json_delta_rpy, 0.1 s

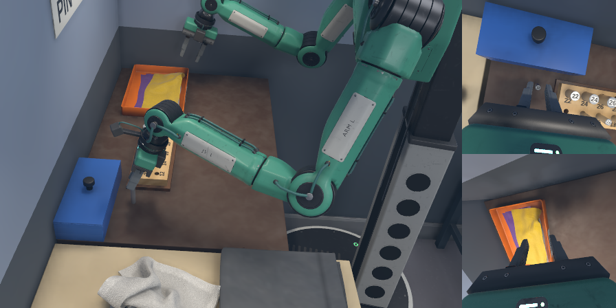R 634 -302 125, 31 6 -95, -93 -18 -31, 45. L 621 333 76, 37 6 -93, 19 -98 1, 26. Base. Camera 272 1252 899, 9 -80 -60, -98 -18 8

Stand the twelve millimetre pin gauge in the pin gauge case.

{"left": {"position": {"x": 0.1, "y": 0.1, "z": -3.0}}}
